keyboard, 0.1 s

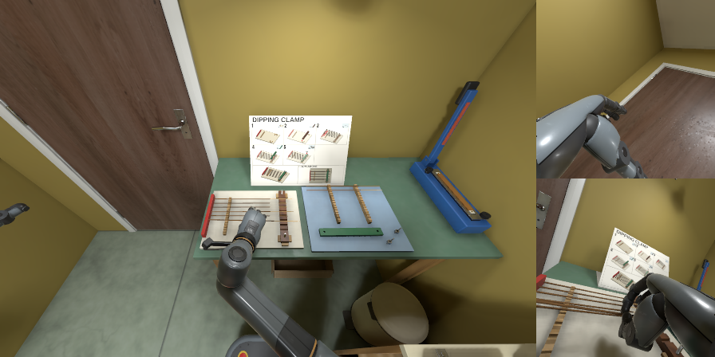R -60 582 346, -5 86 51, 44 -44 79, 0, tips 17 39 108, 24 51 109, 6 44 65, -13 41 58. L -483 255 184, 10 -10 99, 97 24 -8, 96, tips 17 13 122, 29 -106 123, 6 -107 125, -18 -107 121. Base. Head 0 46. Camera 649, 0 73 69, 100 0 0

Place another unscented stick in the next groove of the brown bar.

R> a2 f5 w4 k3
